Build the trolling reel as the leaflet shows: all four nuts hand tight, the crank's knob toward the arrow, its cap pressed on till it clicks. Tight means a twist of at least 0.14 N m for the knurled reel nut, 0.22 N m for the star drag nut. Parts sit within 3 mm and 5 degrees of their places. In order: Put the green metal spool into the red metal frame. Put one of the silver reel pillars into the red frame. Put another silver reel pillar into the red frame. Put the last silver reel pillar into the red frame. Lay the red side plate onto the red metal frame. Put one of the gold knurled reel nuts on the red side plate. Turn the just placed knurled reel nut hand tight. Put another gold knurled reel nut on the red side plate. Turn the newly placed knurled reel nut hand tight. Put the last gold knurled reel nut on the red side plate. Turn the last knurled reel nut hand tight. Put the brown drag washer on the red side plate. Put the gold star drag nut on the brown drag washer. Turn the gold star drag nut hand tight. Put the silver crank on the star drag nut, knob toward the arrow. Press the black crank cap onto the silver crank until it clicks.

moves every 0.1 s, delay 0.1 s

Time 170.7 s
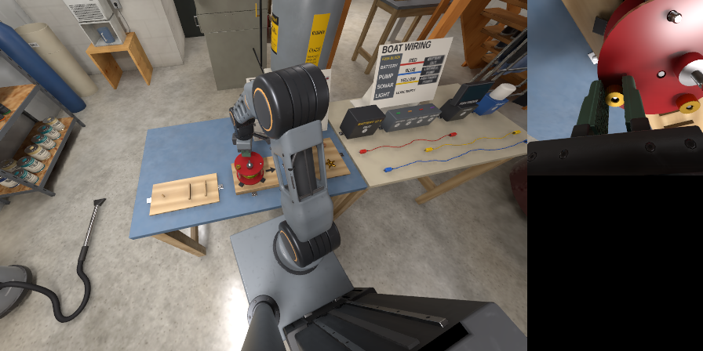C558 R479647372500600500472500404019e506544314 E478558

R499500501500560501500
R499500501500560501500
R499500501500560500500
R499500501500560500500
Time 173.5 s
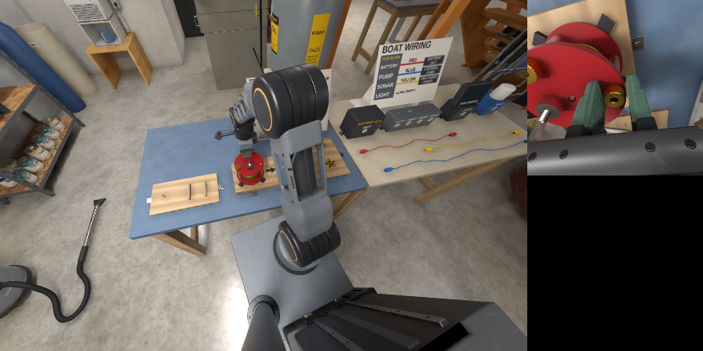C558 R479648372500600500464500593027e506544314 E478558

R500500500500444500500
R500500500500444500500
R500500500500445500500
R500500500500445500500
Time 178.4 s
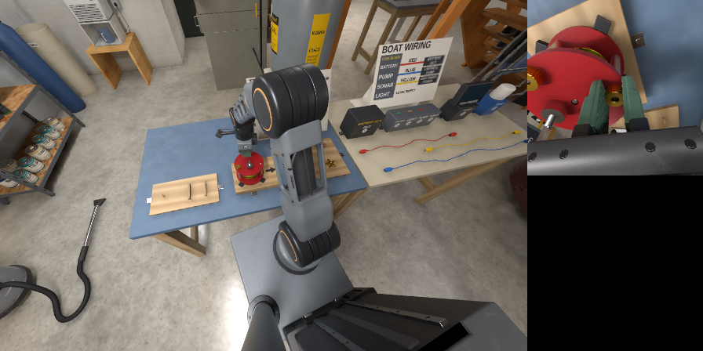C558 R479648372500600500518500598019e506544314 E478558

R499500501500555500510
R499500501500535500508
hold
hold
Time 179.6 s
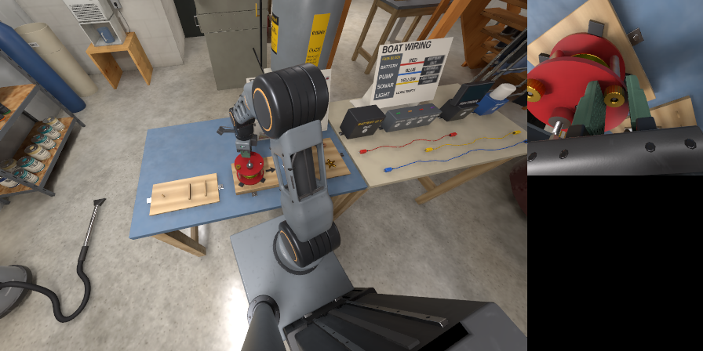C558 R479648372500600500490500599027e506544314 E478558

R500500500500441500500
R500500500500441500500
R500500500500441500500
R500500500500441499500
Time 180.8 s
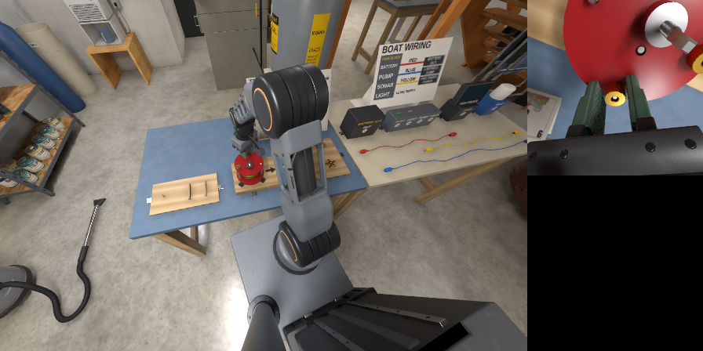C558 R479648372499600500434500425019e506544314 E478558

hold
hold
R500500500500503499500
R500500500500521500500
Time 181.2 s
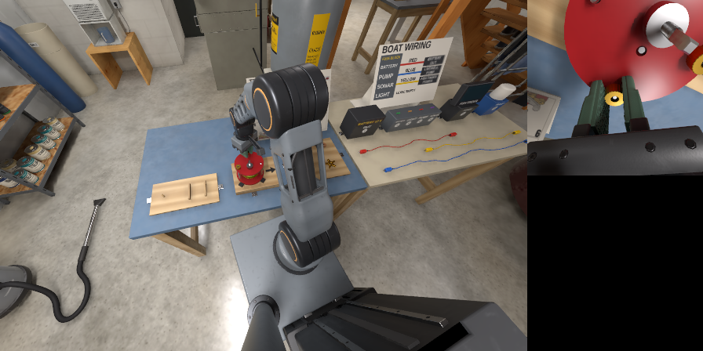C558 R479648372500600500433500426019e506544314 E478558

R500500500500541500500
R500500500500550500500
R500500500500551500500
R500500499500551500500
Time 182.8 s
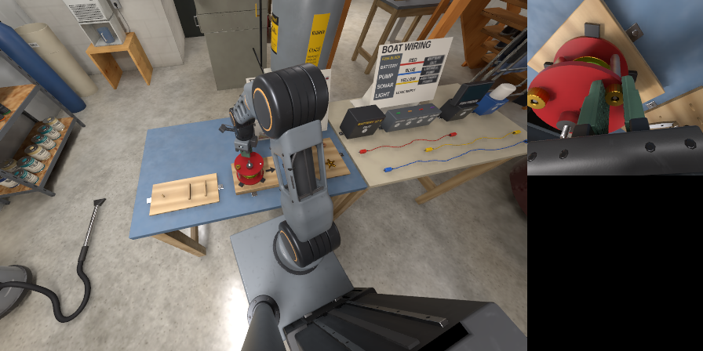C558 R479648372500600500529500596019e506544314 E478558

hold
hold
R498500501500518500500
R498500501500532500500
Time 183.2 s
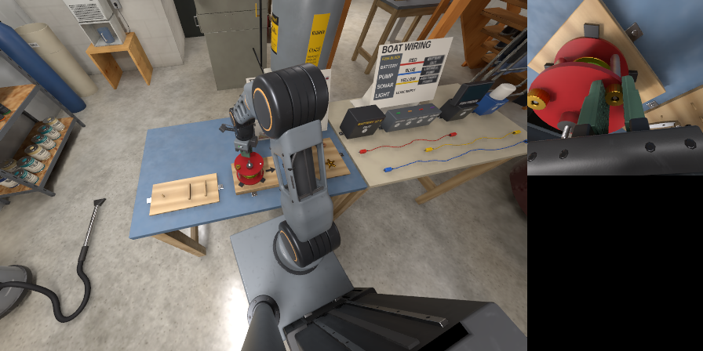C558 R479648372500600500539500592019e506544314 E478558

R498500501501524501500
hold
R499500501500503500500
hold
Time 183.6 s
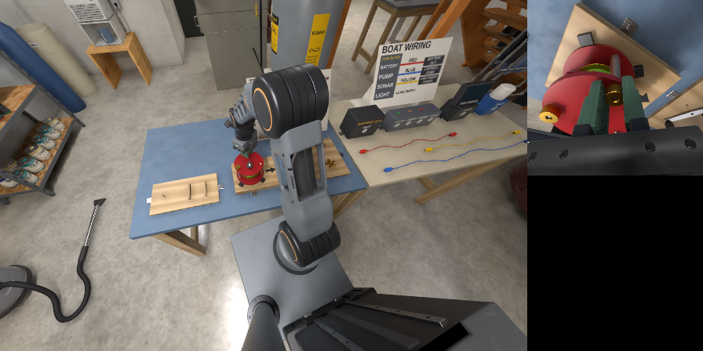C558 R479648372500600500557500582019e506544314 E478558

hold
hold
R499500501501517500500
R499500501501532500500
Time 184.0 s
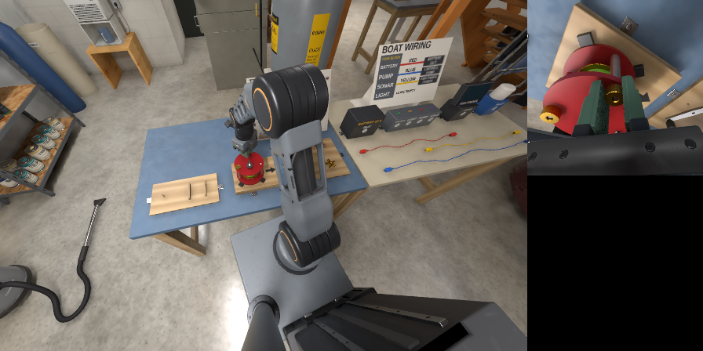C558 R479648372500600500565500576019e506544314 E478558

R499500501500524501500
R499501501500510500500
hold
R500501500
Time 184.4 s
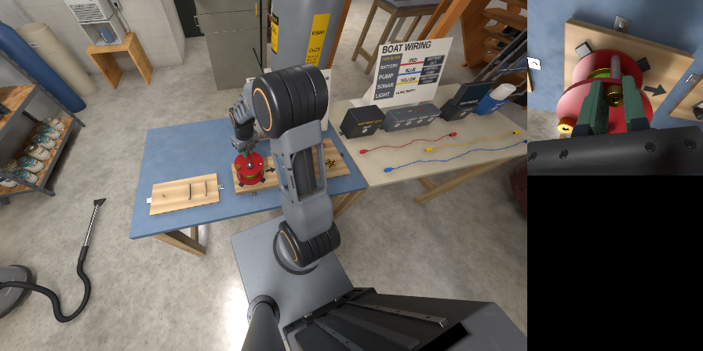C558 R479648372500600500580500561020e506544314 E478558

R500501500500501500517
hold
hold
hold
hold
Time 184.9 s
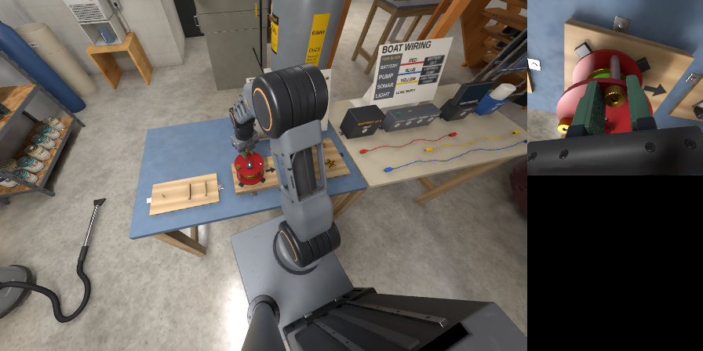C558 R479648372500600500580500560036e506544314 E478558

hold
R500499500
R500492500
R505484501500497500500
R525486505500485500500
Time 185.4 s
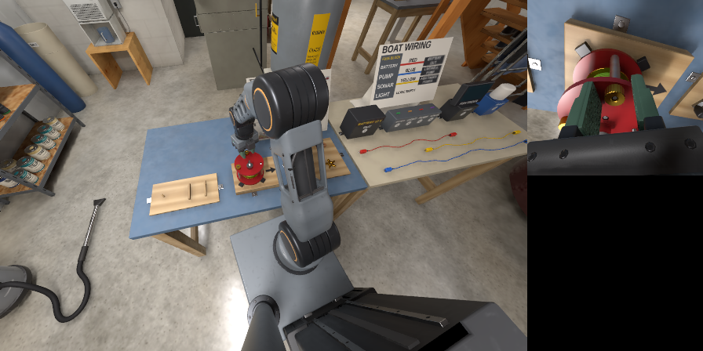C558 R479646372500600500580500560037e507543312 E478558

R545494510500471500500
R556504513500463500500
R558510514500461500500
R558514513500461500500
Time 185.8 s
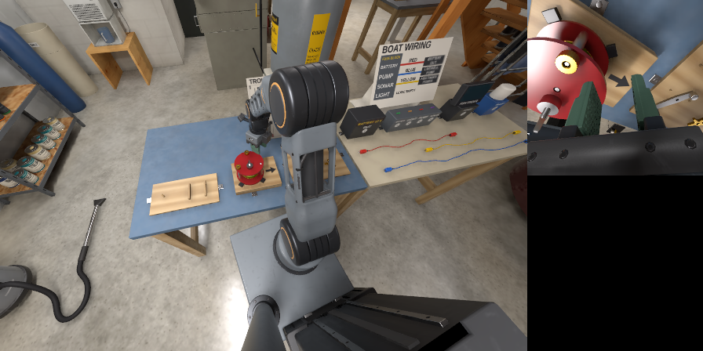C558 R499644377499600500546500589037e516542313 E478558

R558517513500460499500
R558518513500460499500
R558517513500460499500
R558517513500460500500
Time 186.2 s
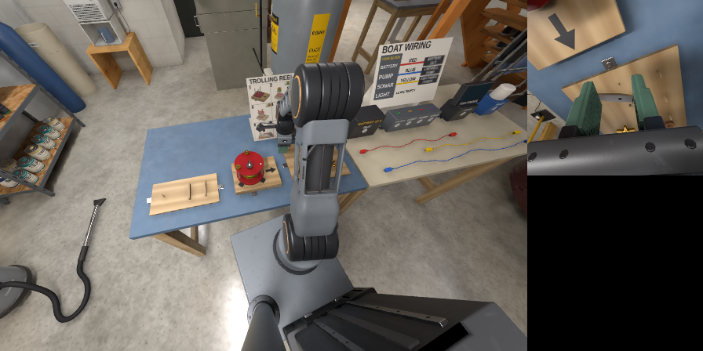C558 R524651382499600500488500599037e525546320 E478558

R558518513500461500500
R558518513500461499500
R557517513500460499500
R556517513500461499500
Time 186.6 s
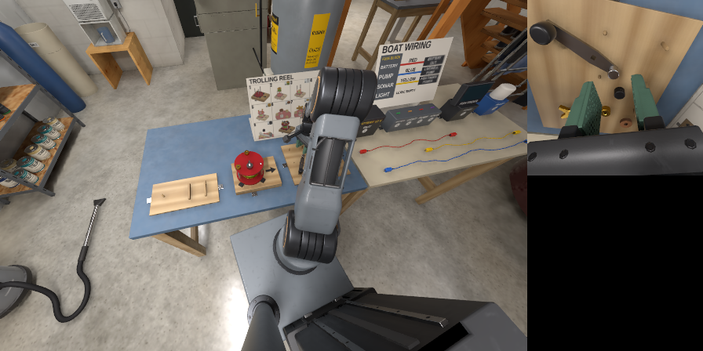C558 R549659387499600499434500575037e537553328 E478558

R553516512500464499500
R540513509500473500500
R525508506500483500500
R512504503501491499500
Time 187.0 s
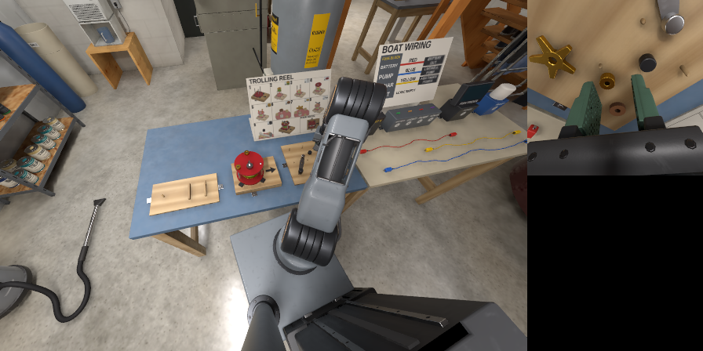C558 R569665391499600499407500537037e546561332 E478558

hold
hold
hold
R500504501500493500500
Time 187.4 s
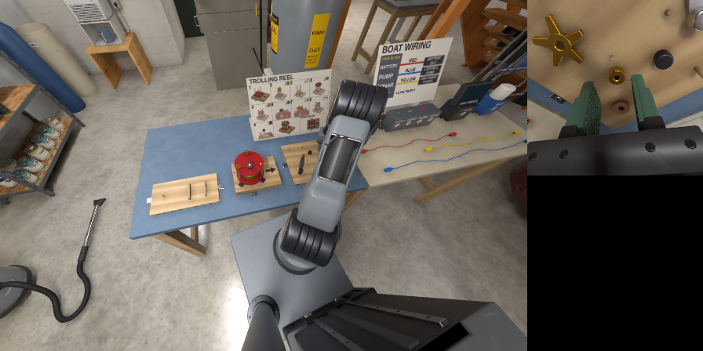C558 R571665392500600500405500532037e546561332 E478558

R499509501500485500500
R499515501500483500500
R499518501500484500500
R500516500500490500500
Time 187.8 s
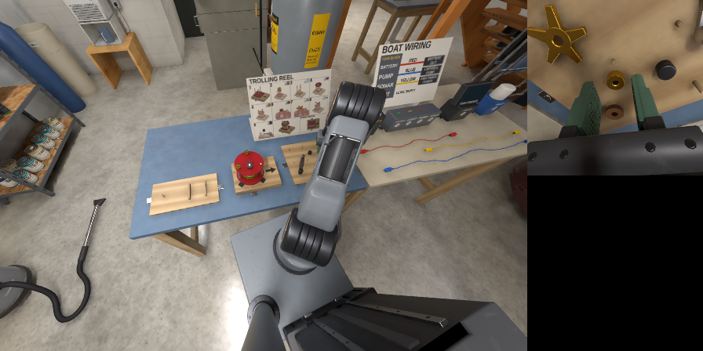C558 R571670392500600500401500512037e547564335 E478558

R500512500
R500506500
hold
hold
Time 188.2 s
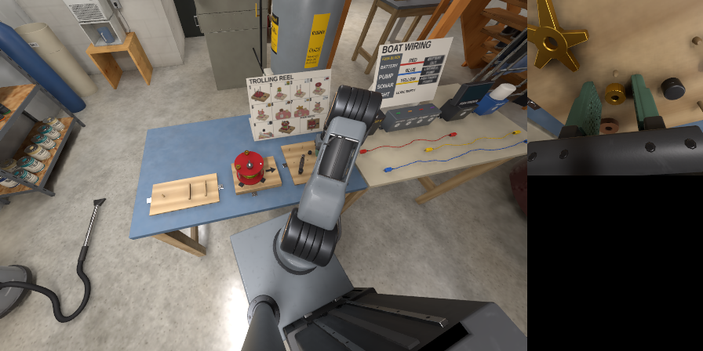C558 R571675392500600500400500507037e548566336 E478558

R500500500500500500464
R500500500
hold
hold
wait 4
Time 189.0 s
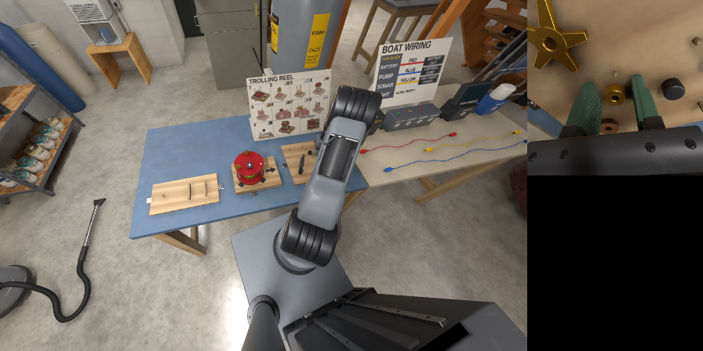C558 R571674392500600500400500506027e548566336 E478558

hold
hold
hold
hold
R499491499
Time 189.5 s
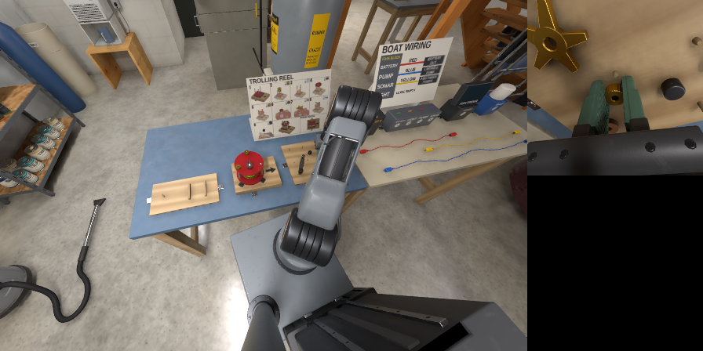C558 R571674392500600500400500506018e548566336 E478558

R495483498500497500500
R482480492500479500500
R468481486500460500500
R461481483499451500500
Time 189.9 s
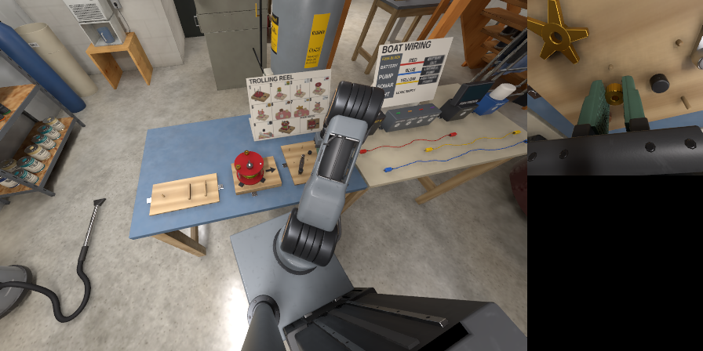C558 R565668390500600500401500485018e543558331 E478558

R460482482499448500500
R460484482499447501500
R459484481499448501500
R458483481500448501500
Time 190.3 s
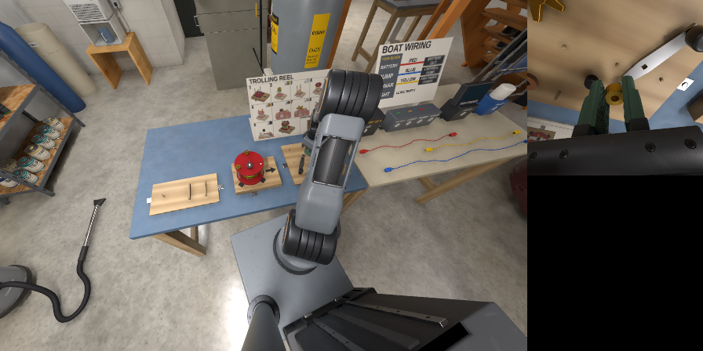C558 R547660382500600500441500419018e533549324 E478558

R459483481500448500500
R459483481500448500500
R458483482499447501500
R459484482499448501500
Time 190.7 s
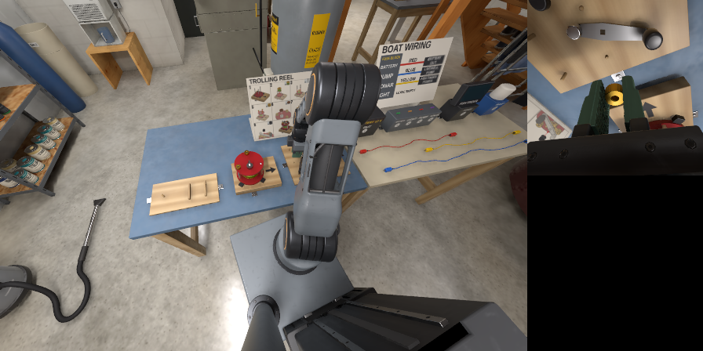C558 R529653374500600500517500401018e525542314 E478558

R459484482500448500500
R458484481500447500500
R458485481499447501500
R458488481499448501500
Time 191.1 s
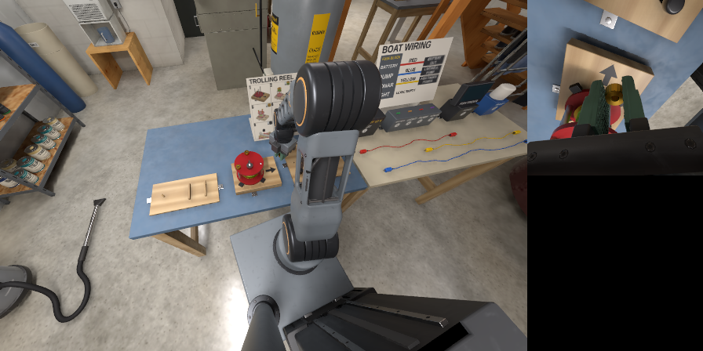C558 R511646366500600500583500444018e519538304 E478558

R459492482500451501500
R467496486500461500500
R478498491500474500500
R489499496499487501500
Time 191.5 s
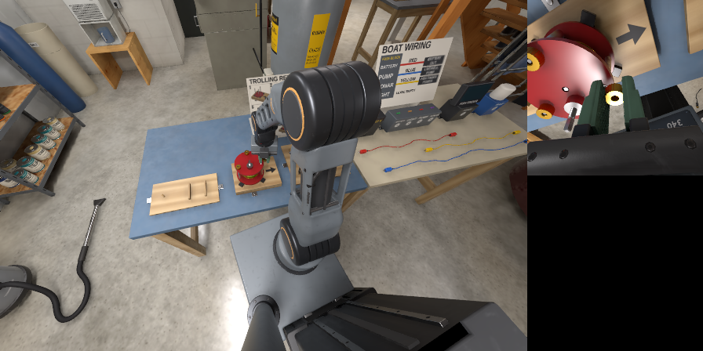C558 R495643359500600500600500506018e515537299 E478558

hold
hold
hold
R501503500
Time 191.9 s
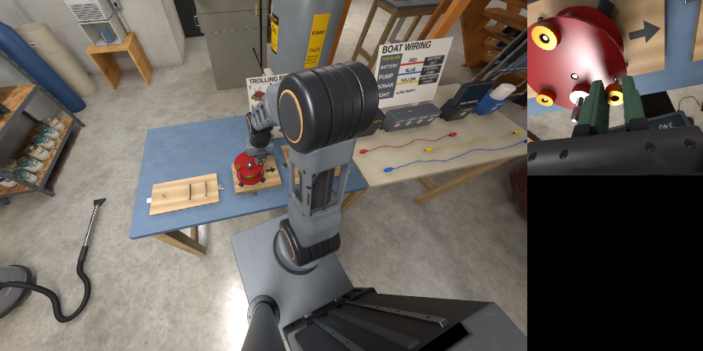C558 R493643358499600500599501513018e515537299 E478558

R501506500
R501508500
R500508499
R500508500
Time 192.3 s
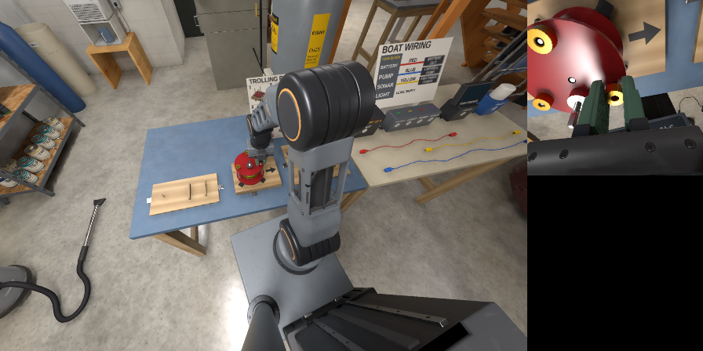C558 R494645358499600499599501512018e514537301 E478558

R500507500
R500507500
R500502501501500500500
hold
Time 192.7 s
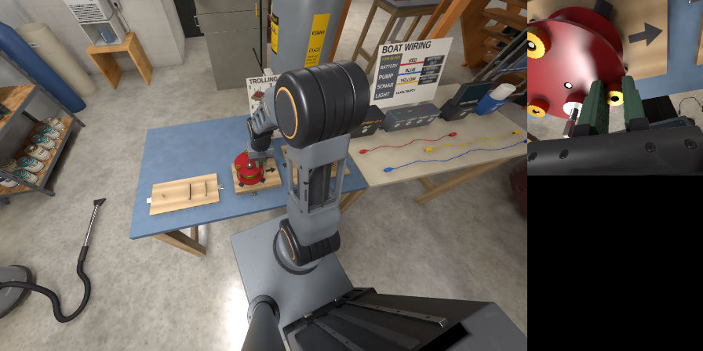C558 R494647358500600500599500512018e514538303 E478558

hold
R499502501500525500500
R499502500500550500500
R499502500500558500500
R499502501500560500500
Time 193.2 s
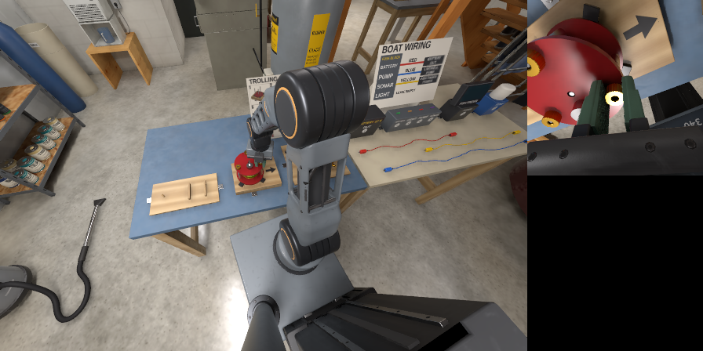C558 R494647358500600500594500466018e514538302 E478558

R499502501500560500500
R499502501500560500500
R500502501500560500500
R500502501500560500500
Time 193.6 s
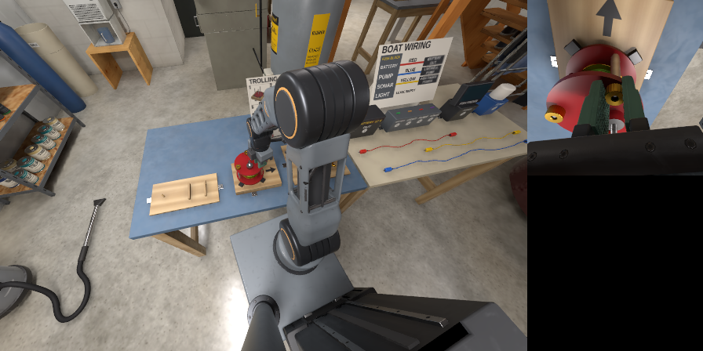C558 R494647358500600500532500405018e514538302 E478558

R500502501500560500500
R500502500500560500500
R500502500500560500500
R500501500500560501500
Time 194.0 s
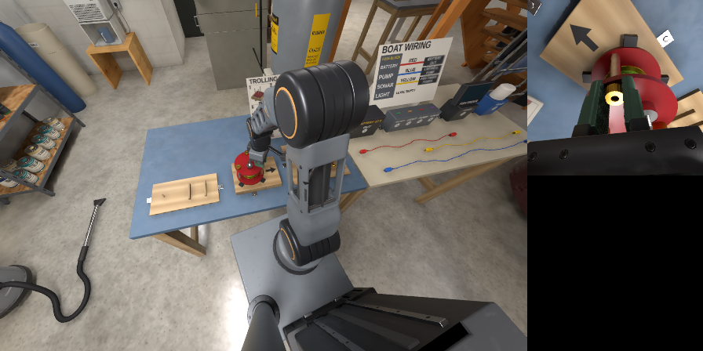C558 R494647358500600500445500416018e514538302 E478558

R500501500500560501500
R500501500500560500500
R500501500500560500500
R500501500500560501500
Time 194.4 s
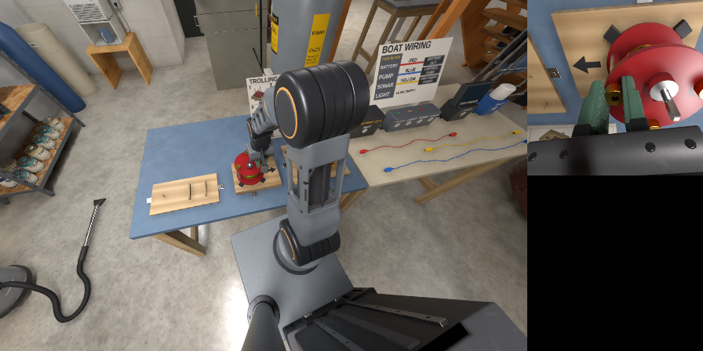C558 R494647358500600500400500491018e514538302 E478558

R500501500500560500500
R500501500500560500500
R499501500500559501500
R499501500500560501500
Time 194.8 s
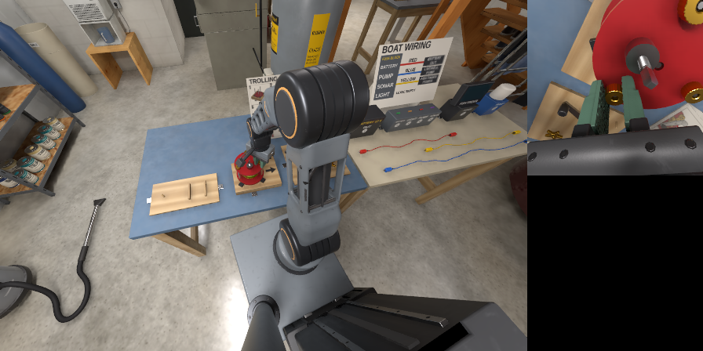C558 R494647358500600500431500572018e514538303 E478558

R499501500500560500500
R499501500500560500500
R499501500500560501500
R499500500500560501500
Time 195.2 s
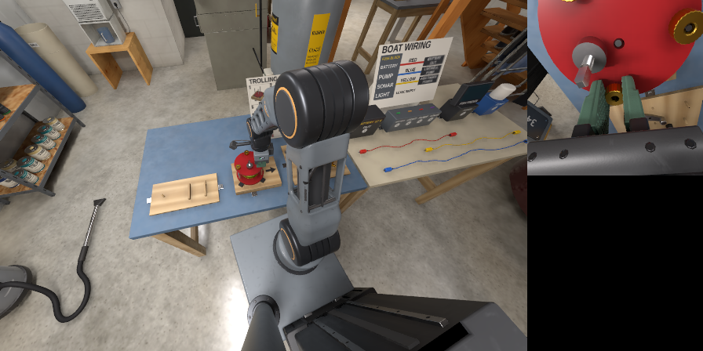C558 R494647358500600500513500599018e514538303 E478558

R499500500500560500500
R499500500500556500510
R499500500500534500509
R499500501500512500500
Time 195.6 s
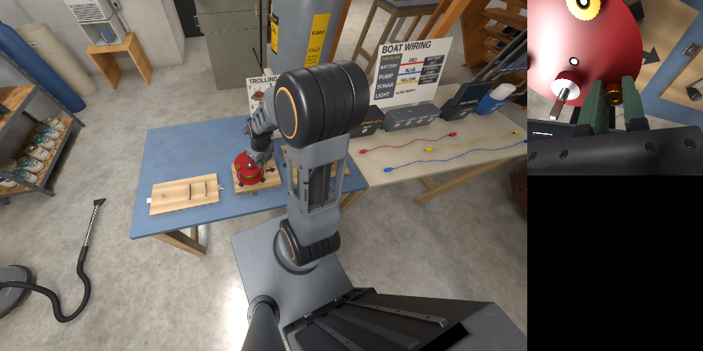C558 R494647358500600500582500557018e514538302 E478558

hold
R501500500500496500500
R501500500500476500500
R500500500500455500500
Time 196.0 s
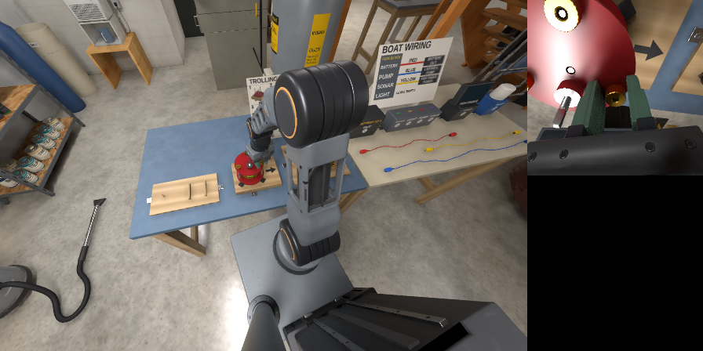C558 R494647358500600500581500559027e514538303 E478558

R499500500500446500500
R500500500500445500500
R500500500500445500500
R500500500500444500500
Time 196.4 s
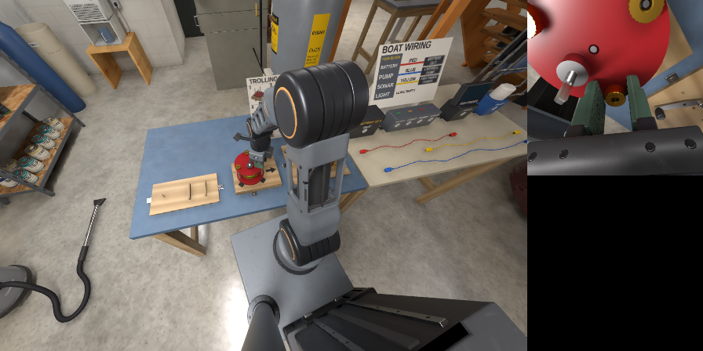C558 R494647358500600500514500599027e514538303 E478558

R500500500500444500500
R500500500500445500500
R500500500500445500500
R500500500500444500500
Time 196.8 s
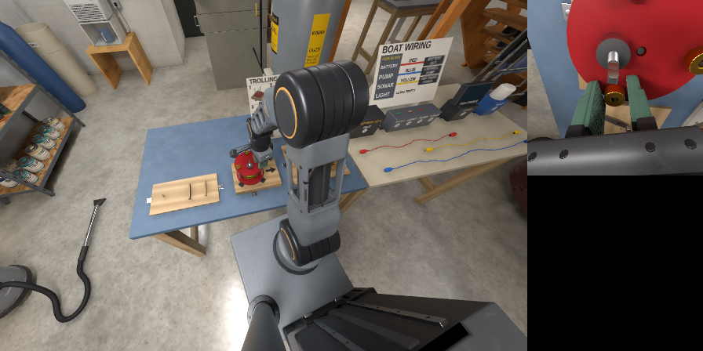C558 R494647358500600500435500576027e514538302 E478558

R500500500500444500500
R500500500500444500500
R500500500500445500500
R501500500500445500500
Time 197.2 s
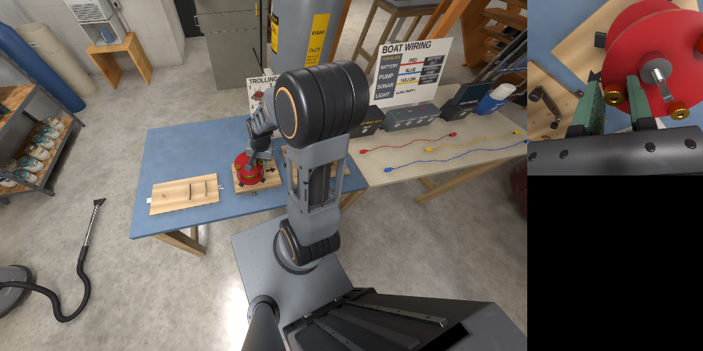C558 R494647358500600500400500501027e514538302 E478558

R501500500500444500500
R500500500500445500500
R499500500500445500500
R500500500500444499500
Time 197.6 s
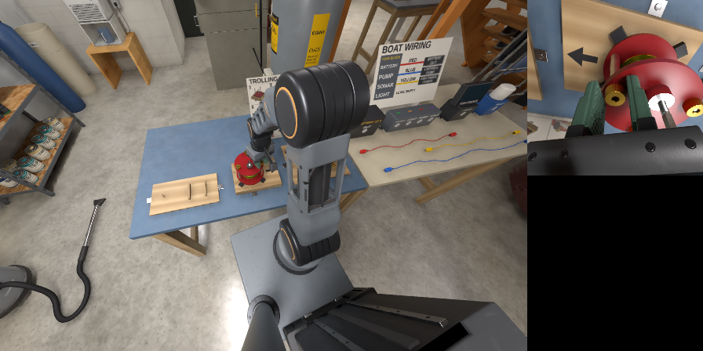C558 R494647358499600500432499426027e514538303 E478558

R500500500500444499500
R500500500500444500500
R500500500500444500500
R500500500500445500500
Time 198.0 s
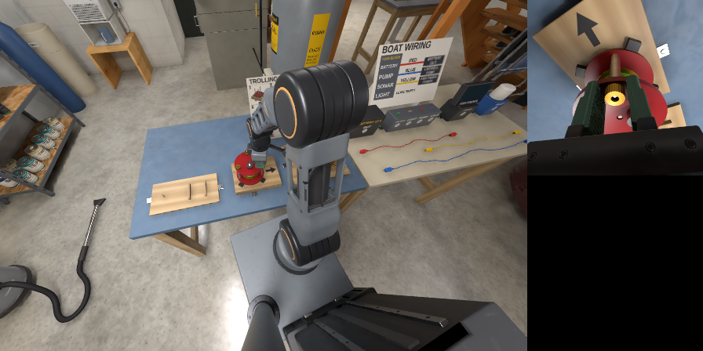C558 R494647358500600500511500401027e514538303 E478558

R500500500500445500500
R500500500500445500500
R500500500500444500500
R500500500500448500473
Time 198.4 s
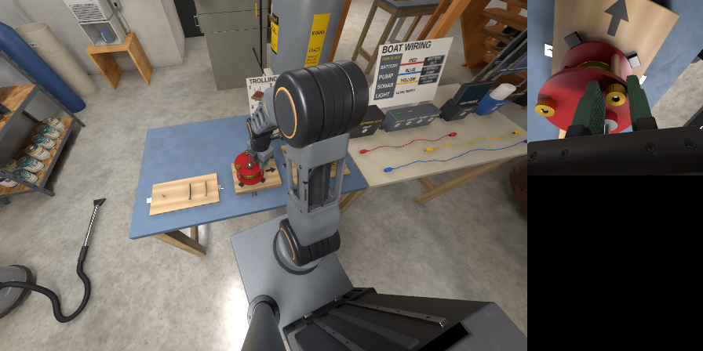C558 R494647358500600500581500442027e514538303 E478558

R500500500500468500500
R500500500500489500500
hold
hold
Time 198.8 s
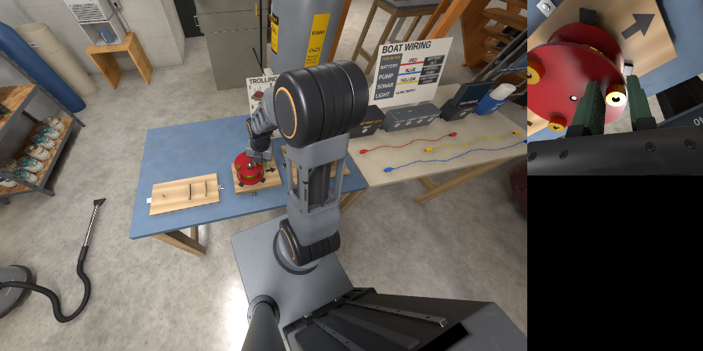C558 R494647358500600500598500478020e514538303 E478558

hold
hold
hold
R500500501500525501500
R500500501500550501500
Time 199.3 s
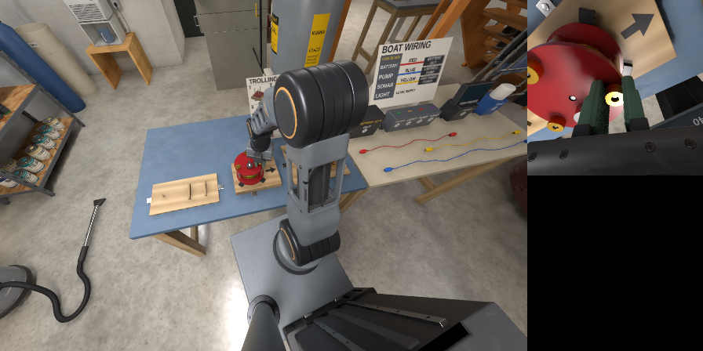C558 R494647358500600500596500473018e514538303 E478558

R500500501500559500500
R500500501500559500500
R500500501501559500500
R500500501501560500500
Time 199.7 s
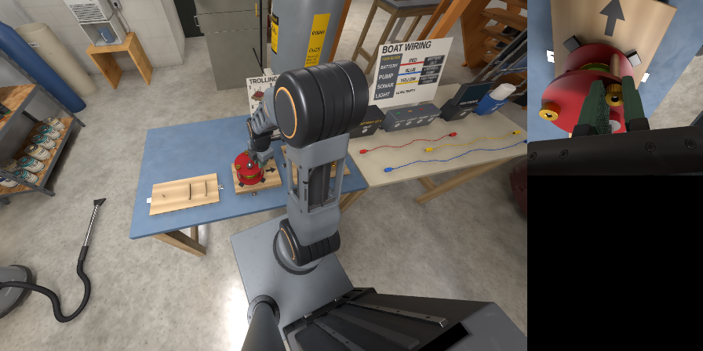C558 R494648358500600500541500409018e514538303 E478558

R500500500500559500500
R500500500500559500500
R500500500500559500500
R500500500500559500500
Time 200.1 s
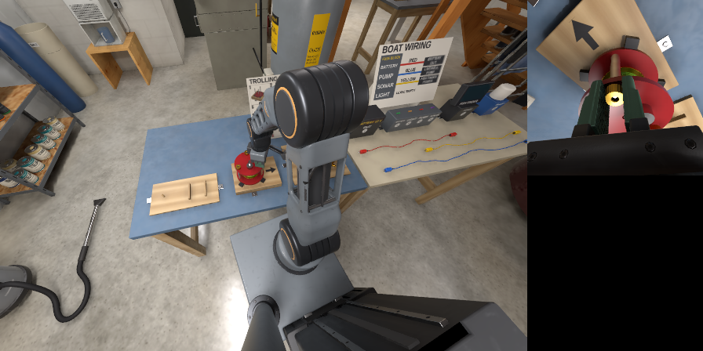C558 R494648358500600500454500411018e514538303 E478558

R500500500500559500500
R500500500500559500500
R500500500500559500500
R500500500500559500500
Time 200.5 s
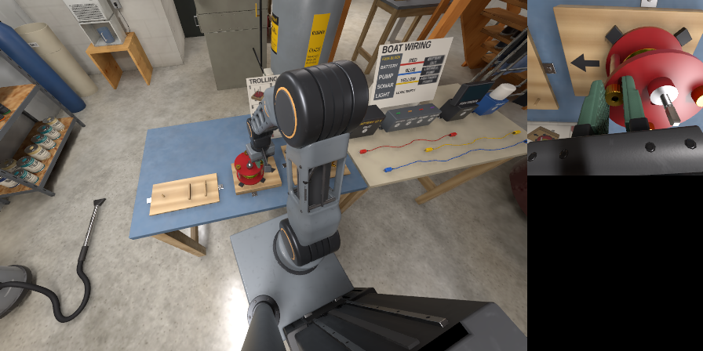C558 R494648358500600500402500481018e514538303 E478558

R500500500500560500500
R500500500500560500500
R499500500500559500500
R499500500500559500500
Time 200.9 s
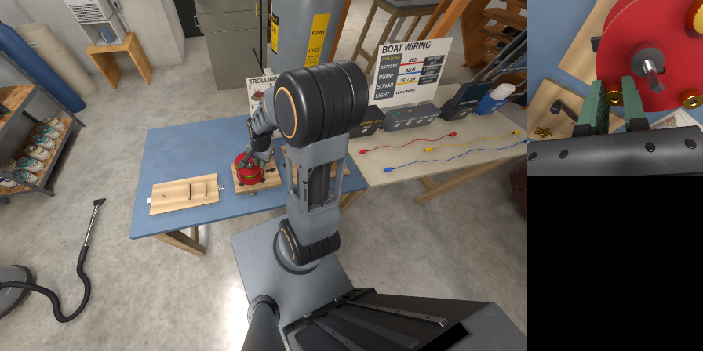C558 R494648358500600500424500565018e514538303 E478558

R499500500500559500500
R499500500500559500500
R499500500500559500500
R499500500500559500500
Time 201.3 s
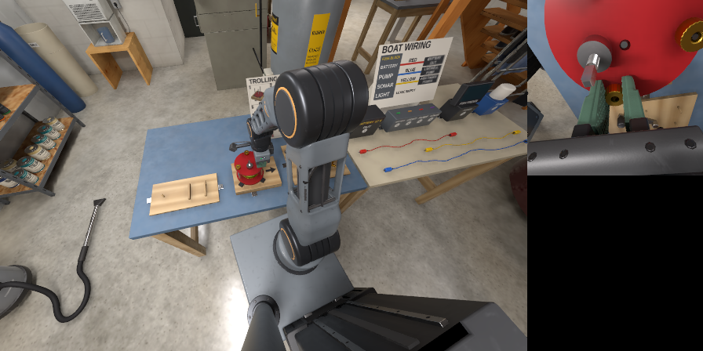C558 R494648358500600500503500600018e514538303 E478558

R499500500500560500500
R499500501500555500510
R499500501501534500509
R499500501501512500500
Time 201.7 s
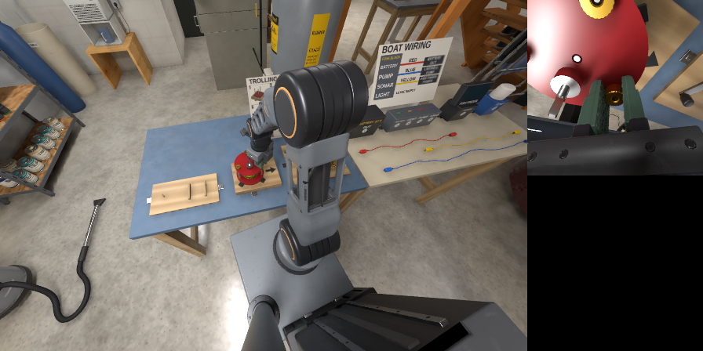C558 R494648358500600499576500565018e514538303 E478558

hold
hold
R500500500
R501500500500496500500
